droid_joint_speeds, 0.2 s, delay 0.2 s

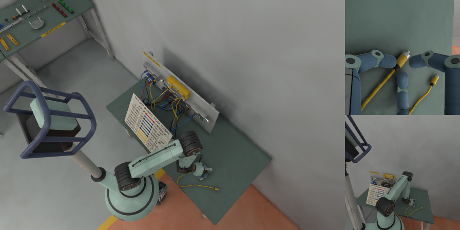R joints 42 59 131 17 -60 70, 283 -385 776, 32 -68 -66, -64 -67 37, 22, tips 0 -19 133, 16 10 132, -17 10 132. Torso joints 304. Base. Camera -56 -312 2278, 37 21 -90, 46 -89 -2

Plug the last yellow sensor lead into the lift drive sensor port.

[0.01, 0.05, -0.04, -0.01, -0.01, 0.00, 0.83, 0.000, 0.000, 0.000, 0.000, 0.000, 0.000, -0.006, -0.003, 0.005, 0.000, 0.000, 0.000, 0.00]
